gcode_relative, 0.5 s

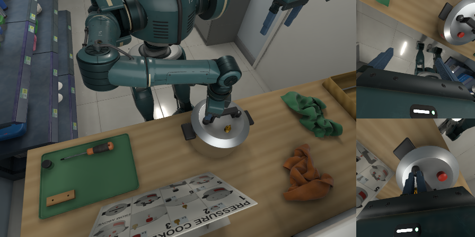R 458 -50 1019, 0 -1 -100, -77 64 -1, 8. L 353 267 1209, 0 0 -100, 0 -100 0, 110. Base. Camera 677 -347 1552, -41 31 -86, 51 86 7

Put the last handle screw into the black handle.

T1 G91 G1 X0.7 Y-0.3 Z-16.5 A0.0 B0.0 C0.0 S5.9
